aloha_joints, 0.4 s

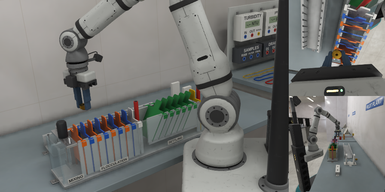R joints 11 13 111 0 57 -70, 503 -87 1014, -1 0 -100, -86 51 1, 29. Torso joints 461. Base. Camera 138 931 1422, 14 -93 -35, -99 -13 -7
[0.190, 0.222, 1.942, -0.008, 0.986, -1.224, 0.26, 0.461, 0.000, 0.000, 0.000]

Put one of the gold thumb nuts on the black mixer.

[0.062, 0.383, 1.744, 0.008, 1.021, -1.150, 0.00, 0.461, 0.000, 0.000, 0.000]
